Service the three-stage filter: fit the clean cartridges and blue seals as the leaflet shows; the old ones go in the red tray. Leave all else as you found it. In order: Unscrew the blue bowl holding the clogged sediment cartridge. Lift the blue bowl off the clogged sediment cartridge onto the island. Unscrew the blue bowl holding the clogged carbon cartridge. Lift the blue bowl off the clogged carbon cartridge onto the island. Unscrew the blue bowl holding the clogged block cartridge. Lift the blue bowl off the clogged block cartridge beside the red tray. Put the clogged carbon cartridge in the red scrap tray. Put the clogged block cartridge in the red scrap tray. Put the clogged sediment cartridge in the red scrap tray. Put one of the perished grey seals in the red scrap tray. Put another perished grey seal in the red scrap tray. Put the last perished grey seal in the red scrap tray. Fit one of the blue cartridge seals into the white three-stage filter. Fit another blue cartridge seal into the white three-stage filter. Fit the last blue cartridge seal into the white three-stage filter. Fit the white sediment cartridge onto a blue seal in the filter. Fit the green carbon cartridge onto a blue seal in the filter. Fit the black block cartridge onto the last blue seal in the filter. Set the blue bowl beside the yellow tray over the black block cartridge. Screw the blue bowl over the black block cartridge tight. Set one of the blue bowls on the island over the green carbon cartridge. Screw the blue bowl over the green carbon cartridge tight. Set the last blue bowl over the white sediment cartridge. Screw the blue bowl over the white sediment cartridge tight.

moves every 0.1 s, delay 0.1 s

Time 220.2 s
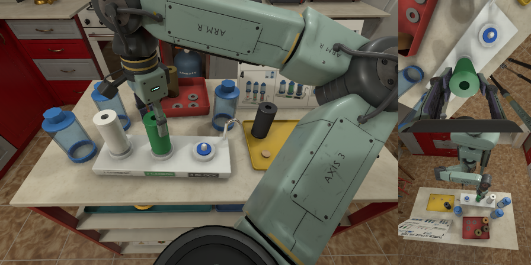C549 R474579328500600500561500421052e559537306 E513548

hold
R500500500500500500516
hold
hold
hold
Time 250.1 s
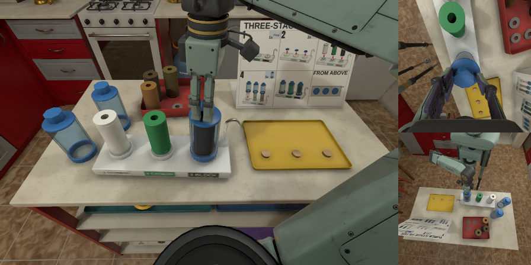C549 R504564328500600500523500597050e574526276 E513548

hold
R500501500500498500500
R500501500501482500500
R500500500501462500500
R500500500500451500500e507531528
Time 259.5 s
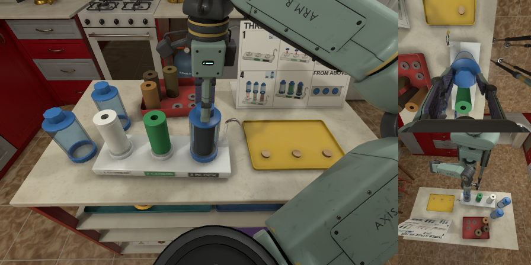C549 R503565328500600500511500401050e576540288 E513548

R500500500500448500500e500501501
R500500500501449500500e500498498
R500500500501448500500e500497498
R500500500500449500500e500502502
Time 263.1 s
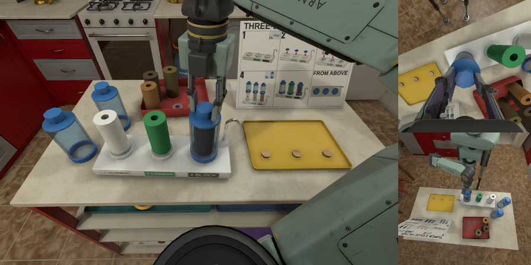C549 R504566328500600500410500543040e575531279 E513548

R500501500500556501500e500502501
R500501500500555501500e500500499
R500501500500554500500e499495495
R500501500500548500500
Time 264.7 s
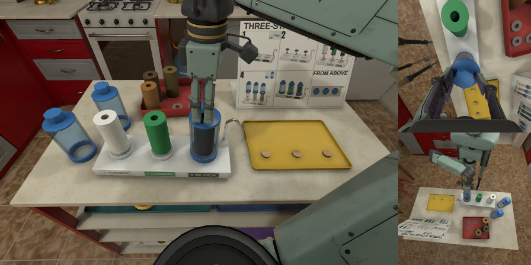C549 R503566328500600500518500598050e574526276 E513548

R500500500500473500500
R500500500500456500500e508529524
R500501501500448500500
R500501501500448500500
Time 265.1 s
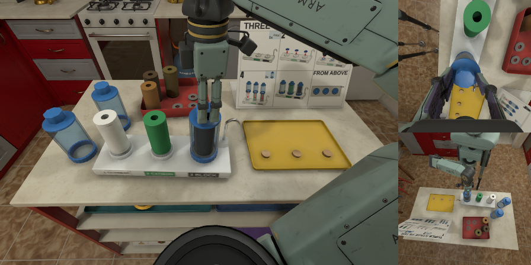C549 R504565328500600500473500596050e576532281 E513548

R499500500500448500500e502517515
R500500500500448500500e501504503
R500500499500448500500e500496497
R500500500500449500500e500497497
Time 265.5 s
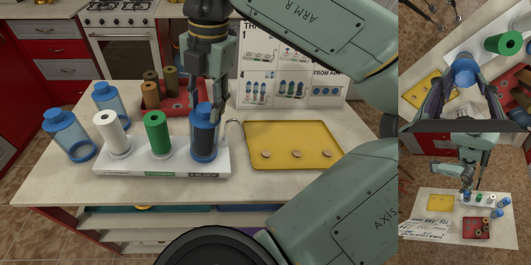C549 R504566328500600500413500549050e576540288 E513548

R500500500500449500500e500502501
R500500500500448500500e500504503
R500500500500448500500e500501501
R500500500501447500500e500497497
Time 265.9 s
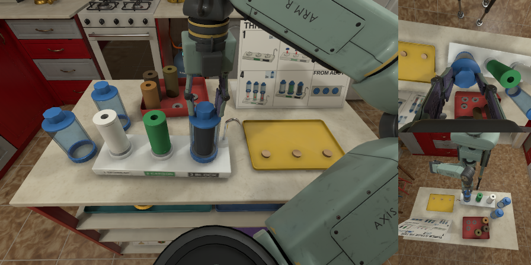C549 R504565328500600500403500475050e576540288 E513548

R500500500500448500500e500496497
R500500500500449500500e500501502
R500500500500448500500e500501501
R500500500500447500500e500500499
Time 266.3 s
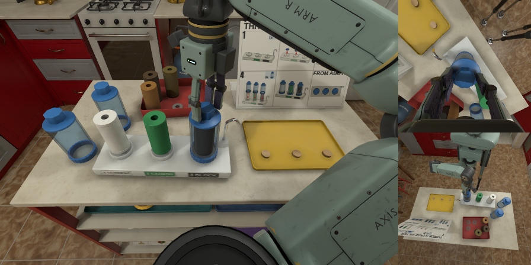C549 R504566328500600500447500415050e576540288 E513548

R500500500500447500500e500498498
R500500500500448500500e500500500
R500500500500448500500e500503503
R500500500500448500500e500501501
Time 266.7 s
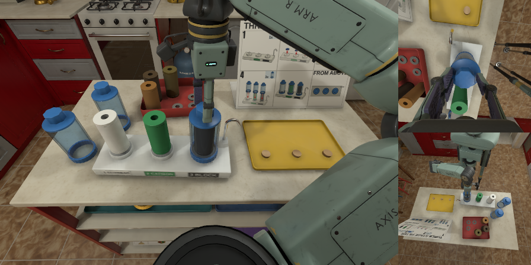C549 R504566328500600500522500402050e576540287 E513548

R500500500500448500500e500498499
R500500500500448500500e500498498
R500500500500449500500e500500500
R500500500500456500500e500502502
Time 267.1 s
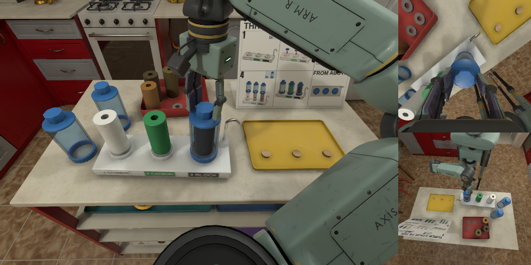C549 R504566328500600500584500445050e576540288 E513548

R500500500500476500500
hold
hold
R500500500500500500480
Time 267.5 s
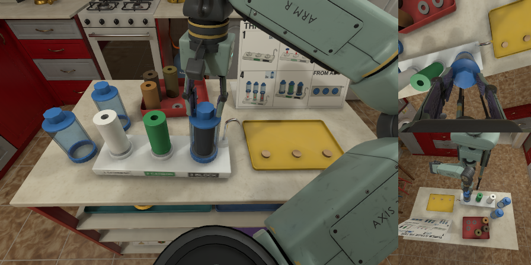C549 R504566328500600500596500473050e576541289 E513548

hold
hold
hold
hold
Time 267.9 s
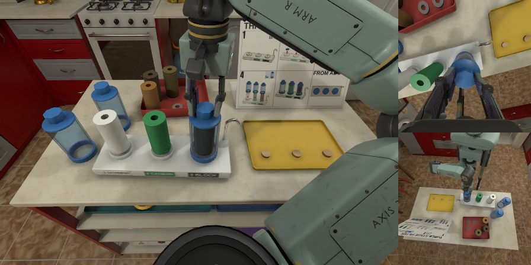C549 R504566328500600500596500474041e576541289 E513548

hold
hold
hold
R500500500500501500500
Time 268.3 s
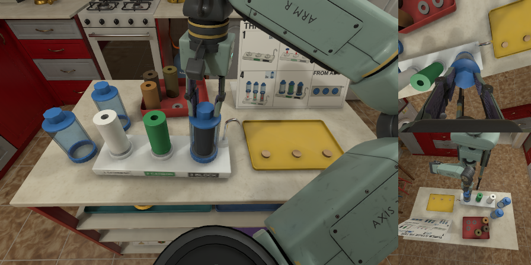C549 R504566328500600500596500474040e576541289 E513548

R500500500500511500500
R500500500500525500500e499483485
R500500500500538500500
R500500500500548500500e497476478
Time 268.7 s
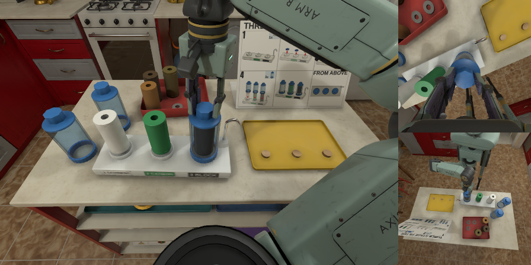C549 R504566328500600500590500457040e576538286 E513548

R500500500500553500500e497484485
R500500500500553500500e498494495
R500500500500552500500e500501501
R500500500500552500500e500501501
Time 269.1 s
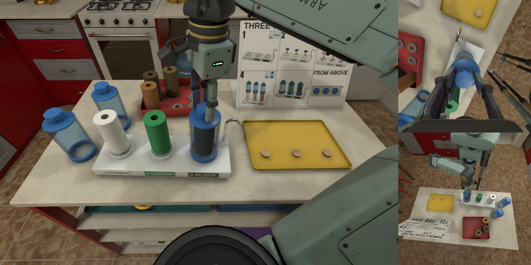C549 R504566328500600500528500404040e575531279 E513548

R500500500500554500500e500502502
R500500501500553500500e499499500
R500500501500553500500e500500501
R500500501500553500500e499499500
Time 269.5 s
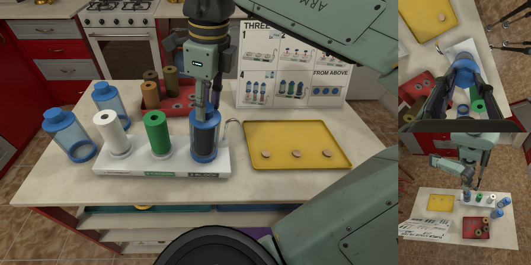C549 R504566328500600500451500413040e576531279 E513548

R500500501500554500500e499498499
R500500501500555500500e499498499
R500500501500554500500e500501502
R500500501500553500500e500499500
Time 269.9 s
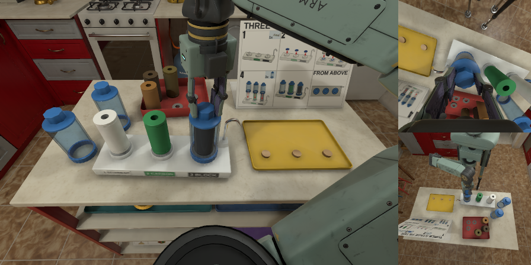C549 R504566328500600500406500465040e575531279 E513548

R500500501500553500500e500500500
R500500501500554500500e500499499
R501500501500553501500e500500499
R501500501500554501500e501501500
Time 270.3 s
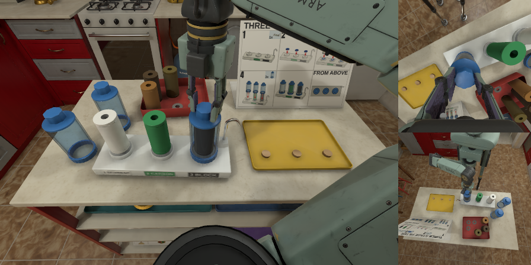C549 R504566328500600500413500550040e575531279 E513548

R501500501500547501500e501501500
R501500500500539501500e501501500
R501500500500531500500e500499498
R501500500500524500500e501503501
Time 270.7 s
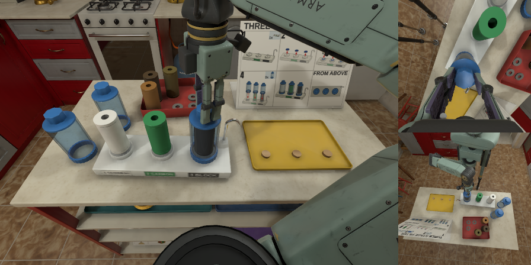C549 R504566328500600500461500592040e575531279 E513548

R501500500500520500500e501503501
R501500500500516500500
R500500500500513500500
hold
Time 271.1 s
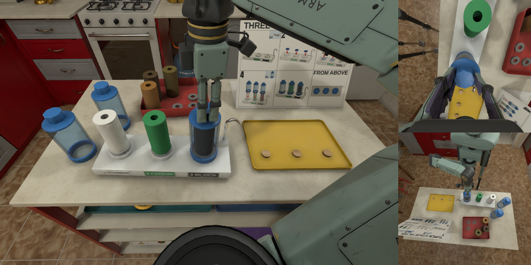C549 R504566328500600500481500598041e575531279 E513548

hold
R500500500500503500515
hold
hold
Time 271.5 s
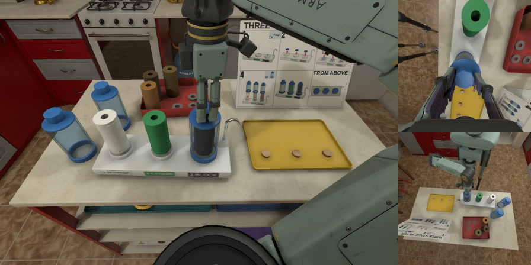C549 R504566328500600500485500599040e575530279 E513548

hold
hold
hold
hold
R500492500
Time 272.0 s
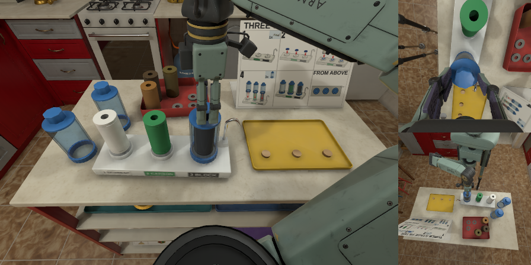C549 R504566328500600500487500599056e575530279 E513548

R500482500500498500500
R493477504500495500500
R484480508501491500500
R472488514500486500500e480494529
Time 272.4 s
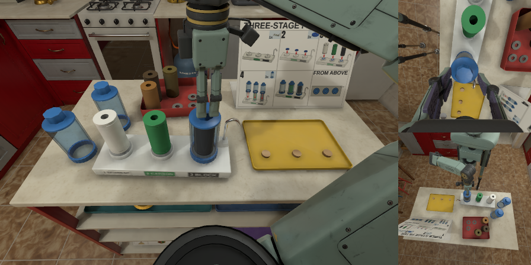C549 R503560328500600500484500599056e573528280 E513548

R462494518500482500500e475506548
R457499521500481500500e471510552
R456502522501481500500e467506544
R457503521501481500500e466502535
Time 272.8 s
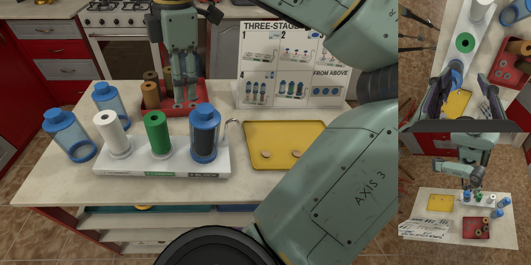C549 R488557335500600500461500592056e562529297 E513548

R455503521501480500500e463502533
R456504522501480501500
R456504522501481501500
R456504522501481501500
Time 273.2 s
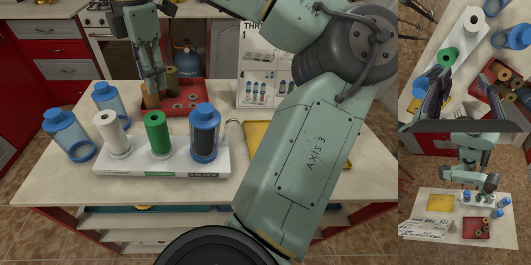C549 R469558344500600500436500577056e546529311 E513548

R455503522501480500500
R456504522501480500500
R456504522501481501500
R457506522501481501500
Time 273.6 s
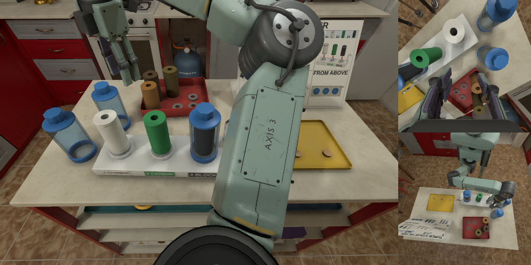C549 R450559353501600500417501555056e527531321 E513548

R458508522501481501500
R466511518501485501500
R475513513501489501500
R487514508501493501500
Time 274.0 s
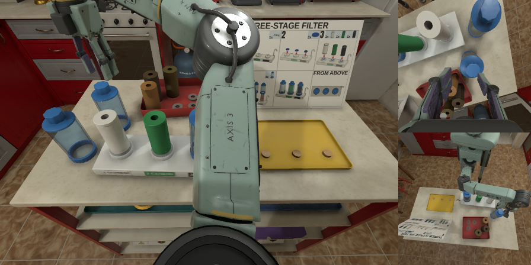C549 R432562361500600499405500532056e508534326 E513548

R496512504
R500507501
hold
R500500500
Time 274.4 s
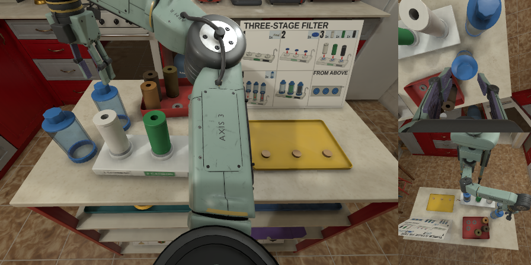C549 R429567363500600500403500526056e506537327 E513548

hold
R500500500500499500500
R500500500500487500500e498505503
R500500500500471500500
R500501501501462500500
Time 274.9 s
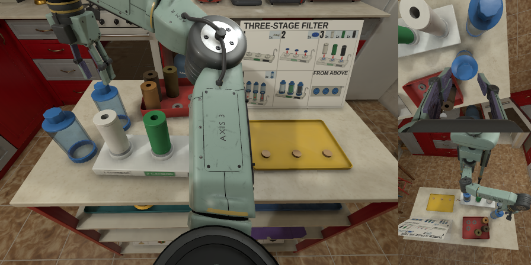C549 R429567363499600500402499519056e506538328 E513548

R500500500501460500500
R500500500500460499500
R500500500500461499500
R499505499500473500500
